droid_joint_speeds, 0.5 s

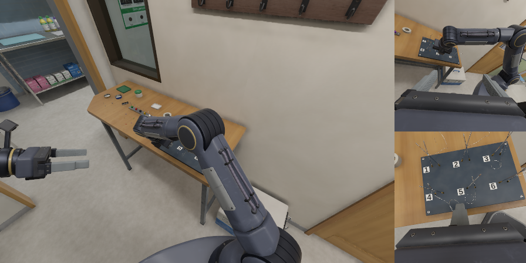R joints -33 63 -8 66 -42 65 103, 601 -24 948, 27 -37 -89, -81 -59 0, 0. L joints 26 5 0 100 43 85 96, 405 231 1181, 20 -87 -45, -80 -41 44, 110. Torso joints 541. Camera 52 -20 1558, 69 -19 -70, -26 -97 0

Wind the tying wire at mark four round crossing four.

[0.18, -0.17, 0.02, 0.22, -0.14, -0.31, -0.39, 1.00, 0.00, 0.00, 0.00, 0.00, 0.00, 0.00, 0.00, 0.00, 0.000]
